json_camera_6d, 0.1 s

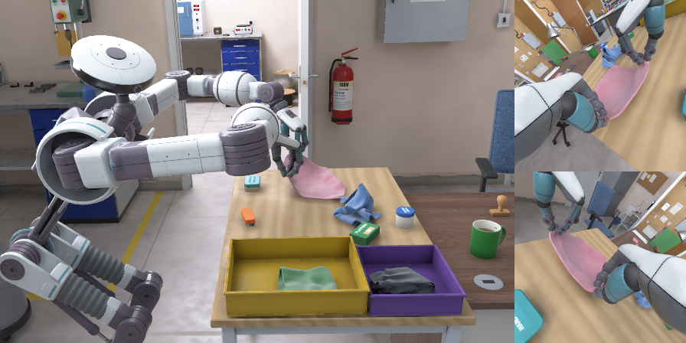R 108 -1 1791, 9 92 39, 94 -20 26, 0, tips 22 47 154, 30 67 155, 6 65 153. L 147 -81 1980, 8 94 33, -76 -16 64, 0, tips 21 -45 154, 30 -65 155, 6 -64 154. Base. Camera 757, -3 -93 -37
{"right": {"position": [0.108, -0.001, 1.791], "rotation": [-0.315, -0.340, 0.886, 0.945, -0.205, 0.257], "gripper": 0.000, "thumb": [0.022, 0.047, 0.154], "index": [0.030, 0.067, 0.155], "middle": [0.006, 0.065, 0.153]}, "left": {"position": [0.147, -0.081, 1.980], "rotation": [-0.650, 0.303, -0.697, -0.755, -0.159, 0.636], "gripper": 0.000, "thumb": [0.021, -0.045, 0.154], "index": [0.030, -0.065, 0.155], "middle": [0.006, -0.064, 0.154]}, "base": [0.000, 0.000, 0.000]}

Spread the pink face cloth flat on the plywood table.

{"right": {"position": [0.123, -0.024, 1.781], "rotation": [-0.293, -0.341, 0.893, 0.949, -0.214, 0.229], "gripper": 0.000, "thumb": [0.025, 0.078, 0.141], "index": [0.029, 0.048, 0.147], "middle": [0.007, 0.058, 0.150]}, "left": {"position": [0.165, -0.103, 1.971], "rotation": [-0.668, 0.294, -0.684, -0.738, -0.148, 0.658], "gripper": 0.000, "thumb": [0.025, -0.077, 0.141], "index": [0.029, -0.045, 0.146], "middle": [0.006, -0.056, 0.150]}, "base": [0.000, 0.000, 0.000]}
